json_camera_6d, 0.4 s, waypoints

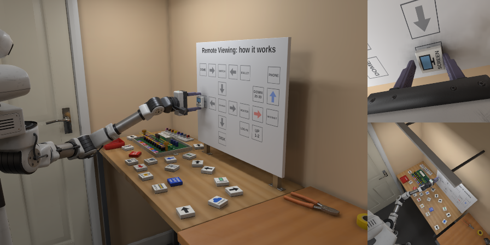R 69 -103 1483, 87 -14 48, 3 97 23, 59. Base. Camera 523, -3 -97 -23
{"arm": {"position": [0.069, -0.103, 1.483], "rotation": [0.497, 0.188, -0.847, 0.028, 0.972, 0.232], "gripper": 0.059}, "base": [0.000, 0.000, 0.000]}

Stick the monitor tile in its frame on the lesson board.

{"arm": {"position": [0.079, -0.105, 1.489], "rotation": [0.493, 0.188, -0.850, 0.033, 0.972, 0.235], "gripper": 0.058}, "base": [0.000, 0.000, 0.000]}
